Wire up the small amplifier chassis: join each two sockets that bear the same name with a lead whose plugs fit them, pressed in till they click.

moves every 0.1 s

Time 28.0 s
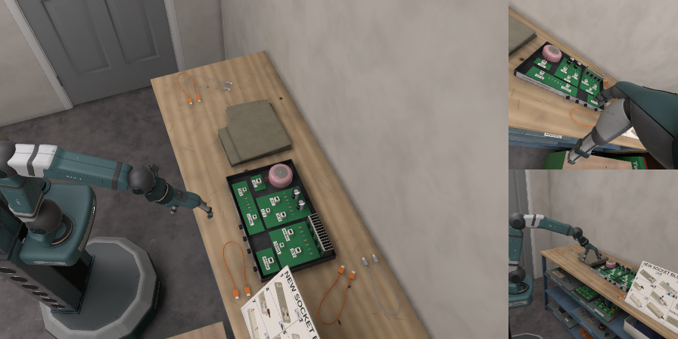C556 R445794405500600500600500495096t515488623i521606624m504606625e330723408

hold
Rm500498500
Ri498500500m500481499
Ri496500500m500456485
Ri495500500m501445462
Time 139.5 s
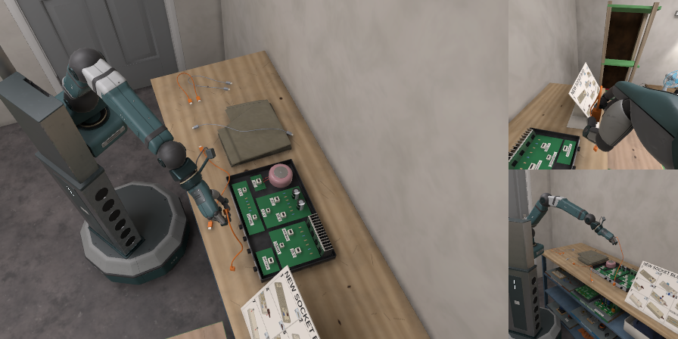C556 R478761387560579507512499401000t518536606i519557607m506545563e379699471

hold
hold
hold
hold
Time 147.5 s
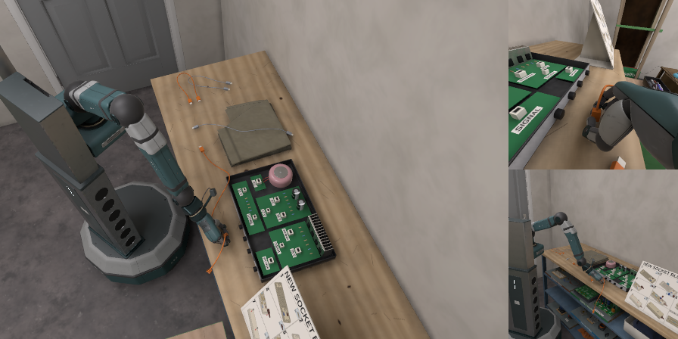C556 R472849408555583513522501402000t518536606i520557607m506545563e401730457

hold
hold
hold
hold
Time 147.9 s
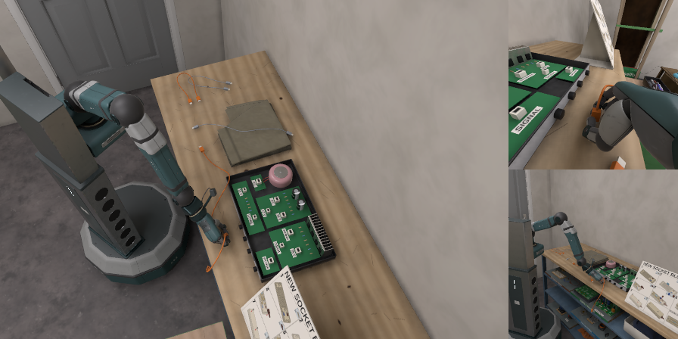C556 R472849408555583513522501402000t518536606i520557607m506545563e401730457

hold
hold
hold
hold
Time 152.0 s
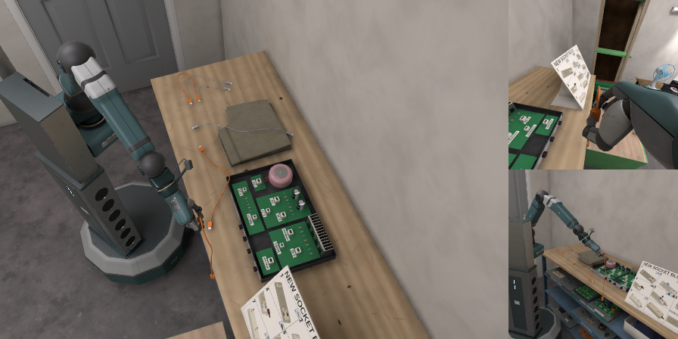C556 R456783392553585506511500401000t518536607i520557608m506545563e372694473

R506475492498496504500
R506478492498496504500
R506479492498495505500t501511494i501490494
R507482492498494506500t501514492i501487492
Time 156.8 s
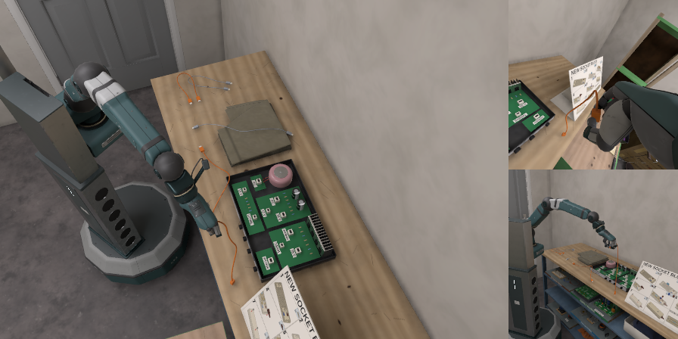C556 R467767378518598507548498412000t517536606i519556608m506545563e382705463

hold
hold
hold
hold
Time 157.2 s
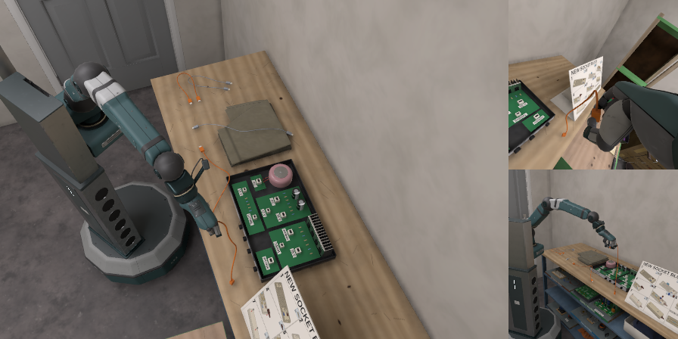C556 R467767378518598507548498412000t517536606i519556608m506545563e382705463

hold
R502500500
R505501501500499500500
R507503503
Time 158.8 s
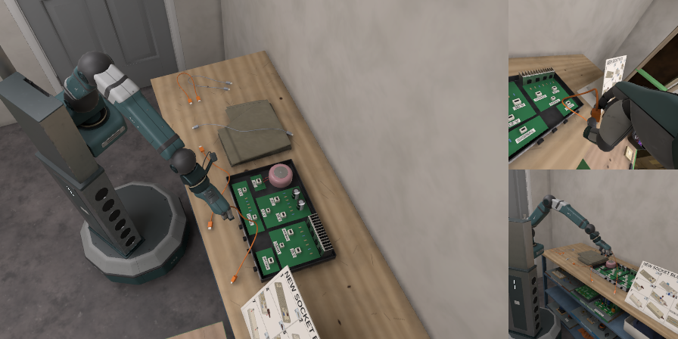C556 R473793404517598509559497419000t517536606i519556608m506545563e384702471

R501538526500497500500
R501540522500497500500
R500542519500497500500
R500542515
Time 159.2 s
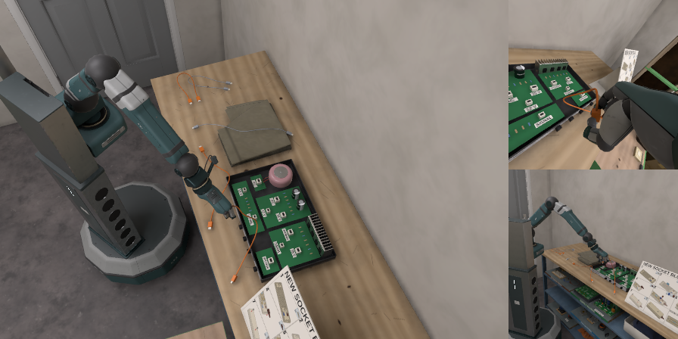C556 R473811413517598509563497422000t517536606i519556608m506545563e388704471

R500541511500498500500
R501540509
R500539509
R500539508500499500500t500510495
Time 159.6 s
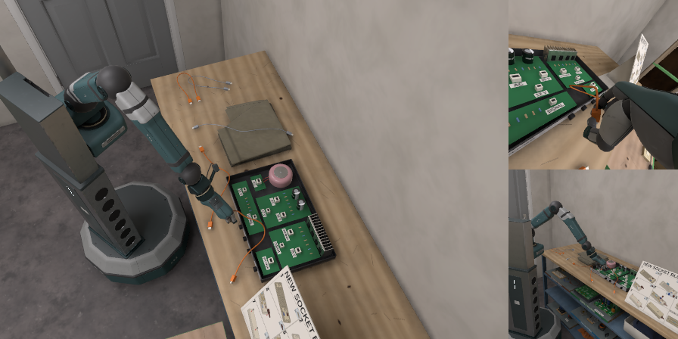C556 R473828417516598510564497423000t517536606i519556608m506545563e395712468

R500538505
R500534503
R499530501
R499526500500500500500
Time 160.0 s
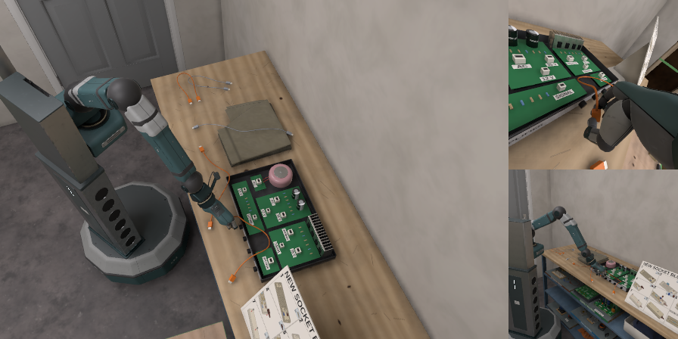C556 R473842418516598510565497424000t516536606i519556608m506545563e400721464

R500523500
R500517500
R500511500
R500505500
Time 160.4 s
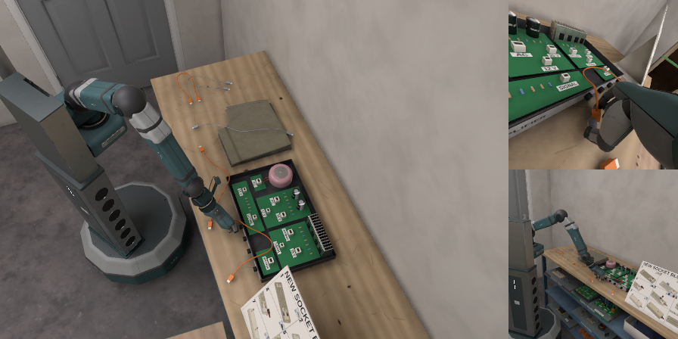C556 R473849418516598510565497424000t516536606i519556608m506545563e403726462

hold
hold
hold
hold
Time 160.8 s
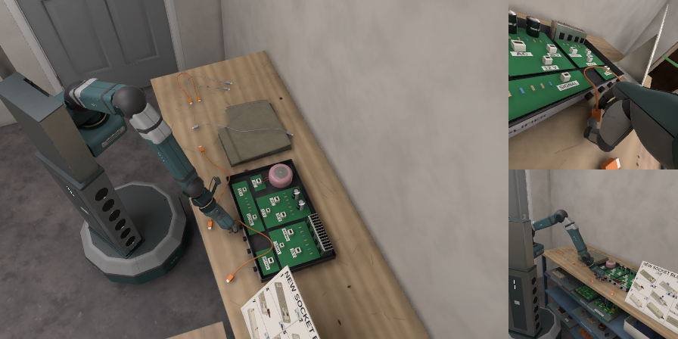C556 R473849418516598510565497424000t516536606i519556608m506545563e403726462

hold
hold
hold
hold
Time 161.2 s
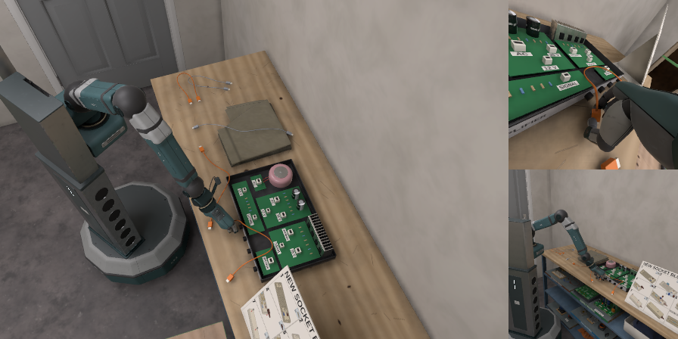C556 R473849418516598510565497424000t516536606i519556608m506545563e403726462

hold
hold
hold
Rt500505498i501495498
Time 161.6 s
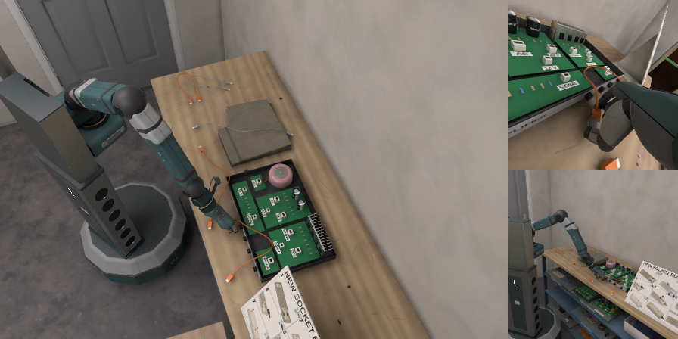C556 R473849418516598510565497424000t516536606i519556608m506545563e403726462

Rt500499500i500500501
Rt500498500i500502500
Rt500496499i499504499
Rt500491500i498511499m500499503
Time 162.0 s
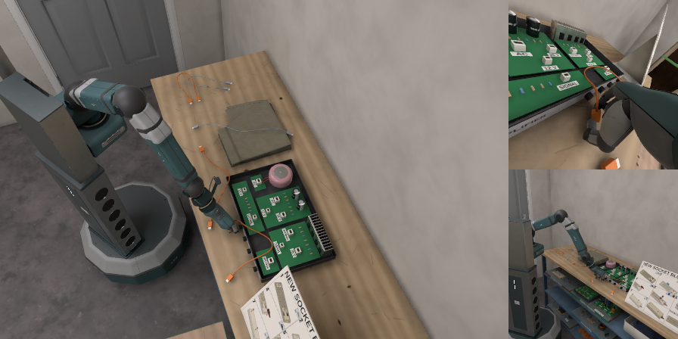C556 R473849418516598510565497424005t515532606i518560608m506545563e403726462

Rt501491500m500499506
Rt501496500i499506500m500500507
Rt502500500i500501500m500500506
Rm500500506
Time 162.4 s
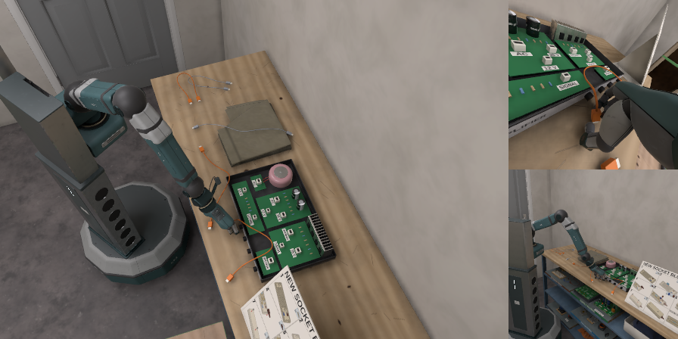C556 R473849418516598510565497424014t517526606i517567608m506544571e403726462

hold
hold
hold
R500497500
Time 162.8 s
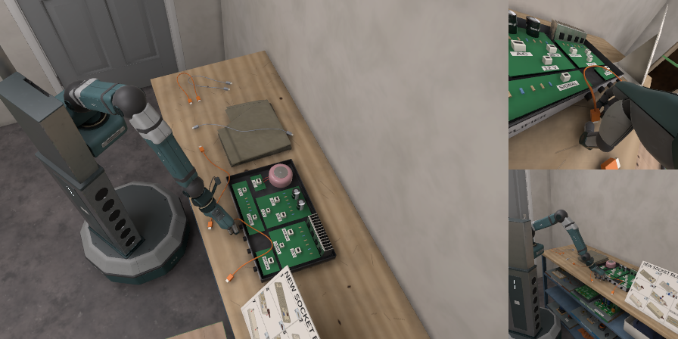C556 R473849418516598510565497424014t517527606i517567608m506544574e403726462

R500492500
R499484500
R499477500
R500477500
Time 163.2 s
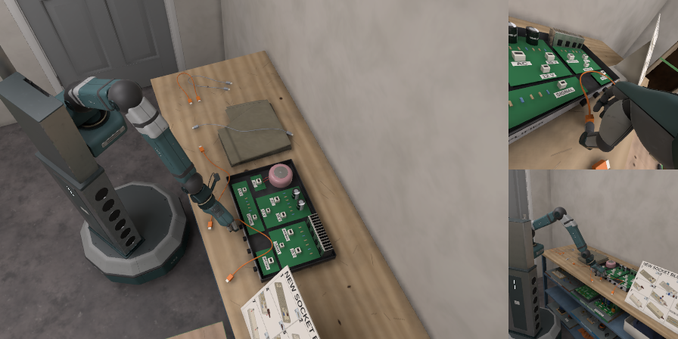C556 R473843418516598510565497424014t517527606i517567608m506544574e401722464

R501482500
R500490500
R500496500
hold
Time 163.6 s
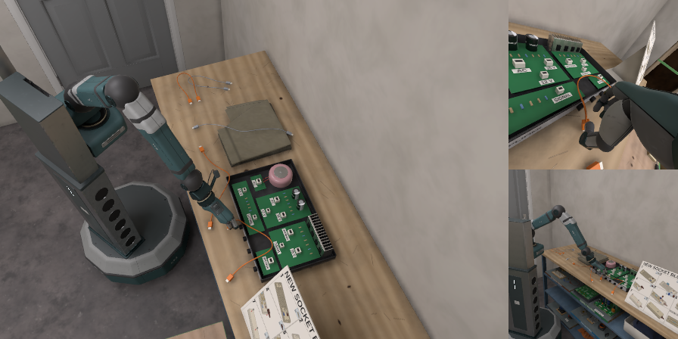C556 R473838418516598510565497424014t517527606i517567608m506544574e399718465

hold
hold
hold
hold
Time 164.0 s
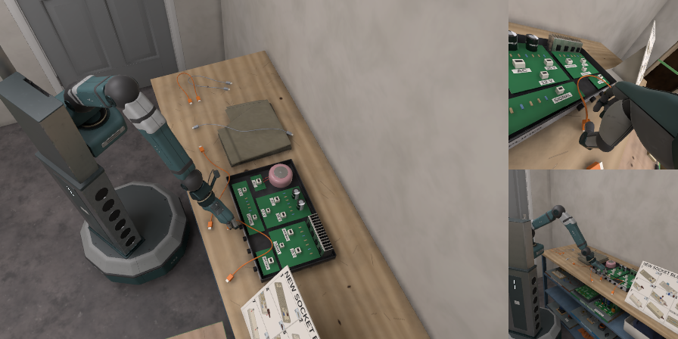C556 R473838418516598510565497424014t517527606i517567608m506544574e399718465

hold
hold
hold
hold
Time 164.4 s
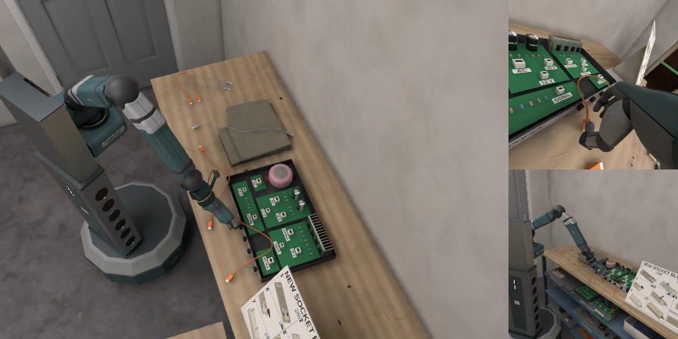C556 R473838418516598510565497424014t517527606i517567608m506544574e399718465

hold
hold
hold
hold
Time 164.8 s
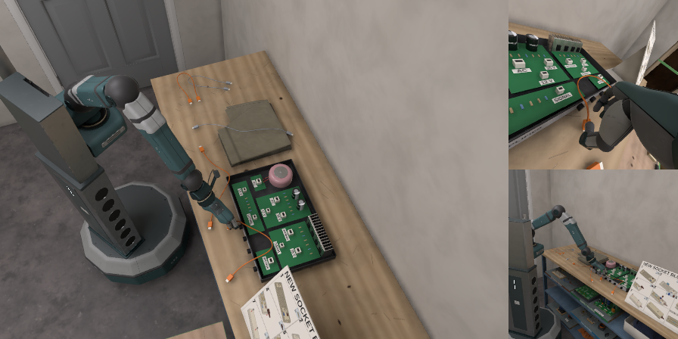C556 R473838418516598510565497424014t517527606i517567608m506544574e399718465

R502500505500499501500t500498500i500502500
R504499512500497501500
R507497523499494501500
R510496533499492501500
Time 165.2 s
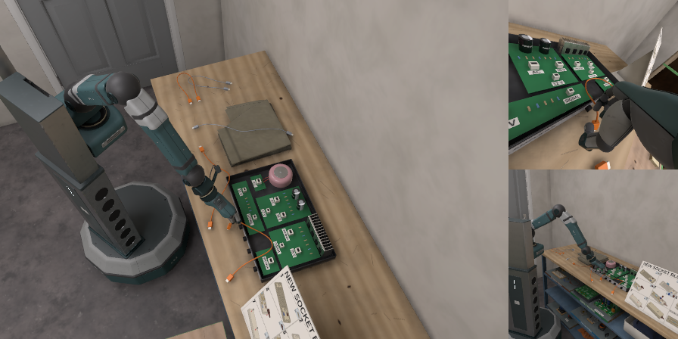C556 R475837425514598510569498428017t517525606i517569608m506544574e400717467

R513494543498489501500
R515494551498487502500
R517494554498487502500
R517494555498487502500
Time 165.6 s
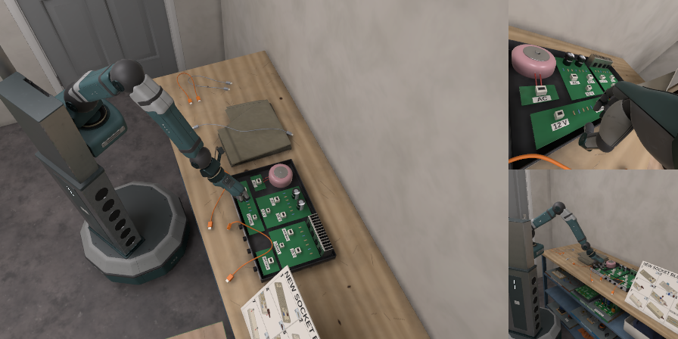C556 R481835446510599510582498442017t517525606i517569608m506544574e402714476

R517493555498486502500
R517494555498486502500
R517494556498486501500
R517494555498486501500
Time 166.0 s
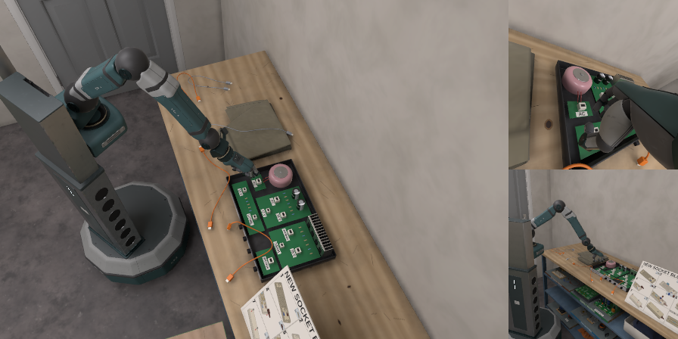C556 R487832466506600508591498458017t517525606i517569608m506544574e405712487

R516494555498486501500
R516494556498486501500
R517493556498486501500
R517493556498487501500
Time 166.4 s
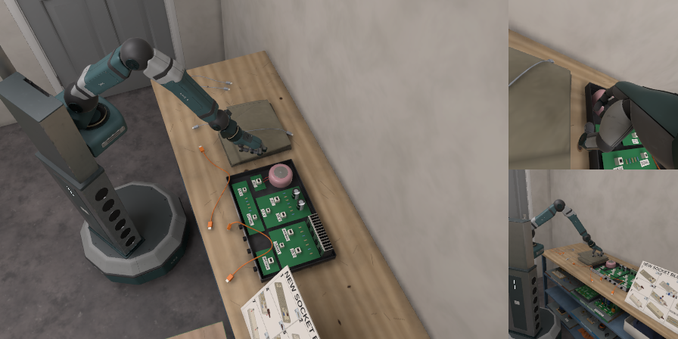C556 R494830489503600505598498479017t517525606i517569608m506544574e407711497

R516494556498487501500
R516494556498487500500
R516494555498487500500
R515494555498487500500
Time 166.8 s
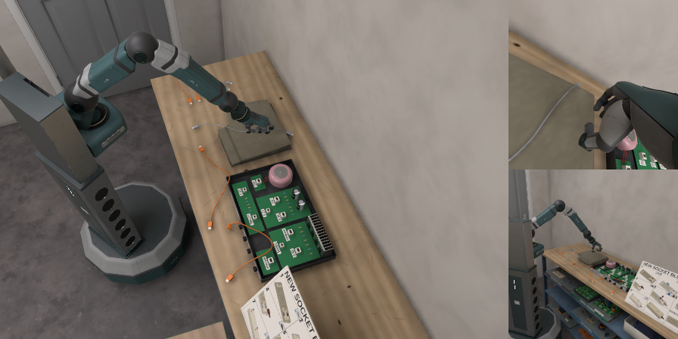C556 R502827515501600502600499501017t517525606i517569608m506544574e409713507

R515494556498487500500
R516493555498487500500
R516494555497488500500
R515494554498488500500
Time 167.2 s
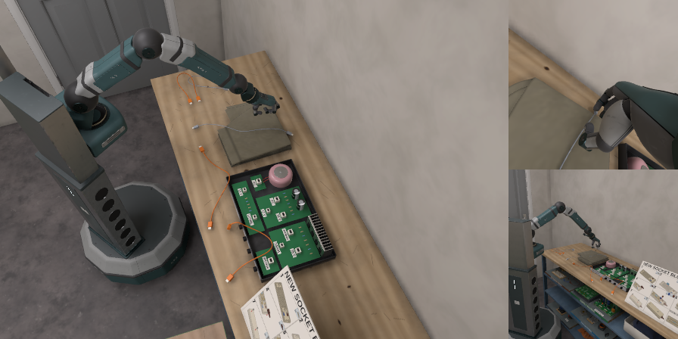C556 R509824538500600498598500520017t517525606i517569608m506544574e411718517

R512495548498490500500
R510495540499492500500
R507497529499494499500
R504498518
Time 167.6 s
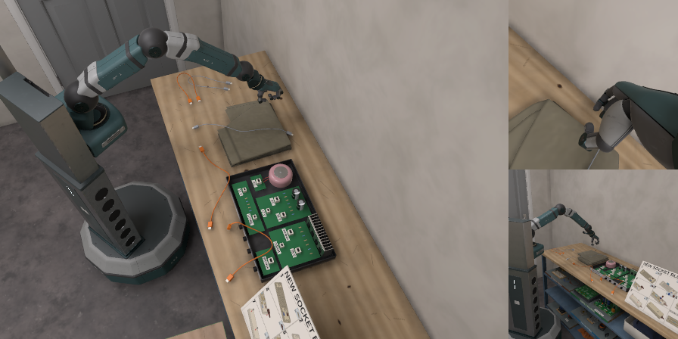C556 R513823552501600495595501530017t517525606i517569608m506544574e413723524

R502499509500499500500
hold
hold
hold
B500500498
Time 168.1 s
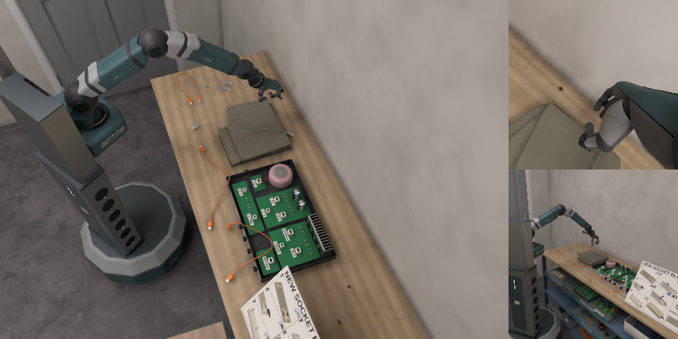C556 R513822554501600495595501531017t517525606i517569608m506544574e414724525

B500500492
B500500482
B500500472
R500499499 B500500463
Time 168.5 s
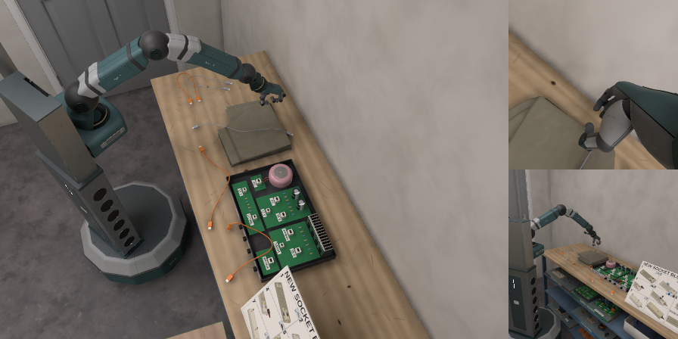C556 R516822545501600495596501527017t517525606i517569608m506544574e415724521

R500499499 B500500454
R500500499 B500500447
B500500440
R501500499 B500500434
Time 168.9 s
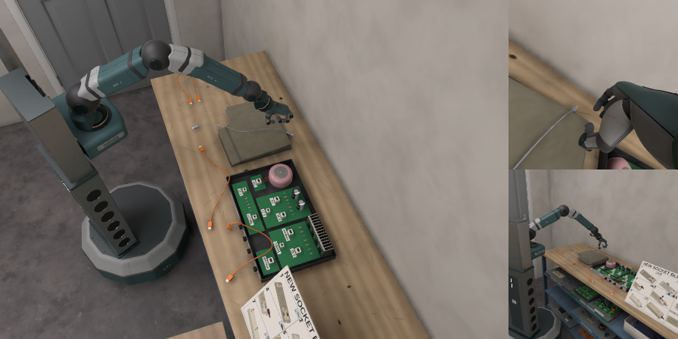C556 R521822521500600495599501514017t517525606i517569608m506544574e418723508

B500500429
B500500425
B500500422
R499500500 B500500420
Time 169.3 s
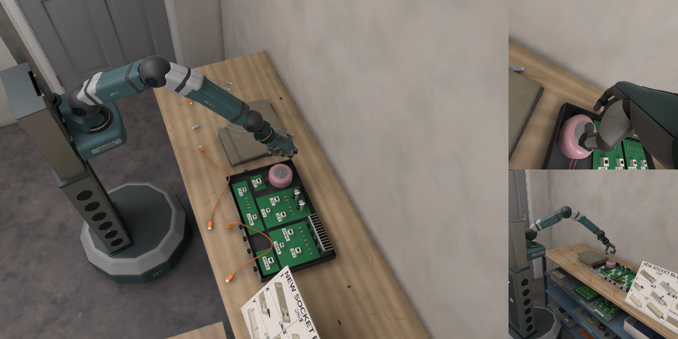C556 R522822474499600495599501489017t517525606i517569608m506544574e419724489

B500500418
B500500418
R500500499 B500500420
B500500423
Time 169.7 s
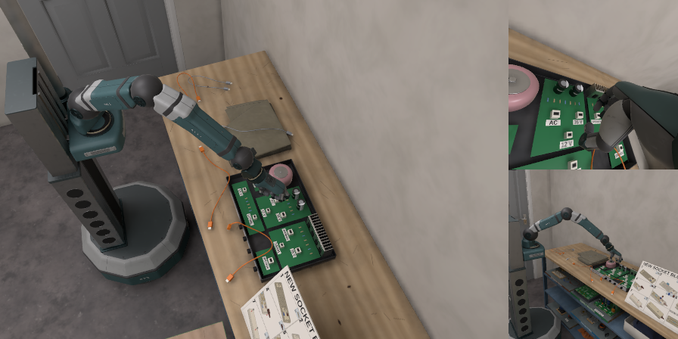C556 R511822428498600496594501465017t517525606i517569608m506544574e415724468

B500500426
B500500430
B500500436
R500500501 B500500442
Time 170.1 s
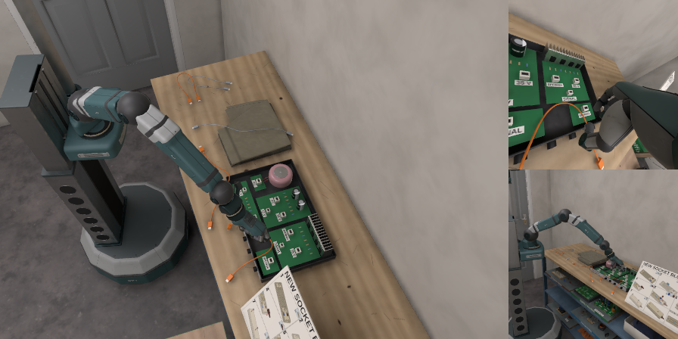C556 R495822396497600496585501448017t517525606i517569608m506544574e408724451

B500500450
B500500458
R500499500 B500500466
B500500475
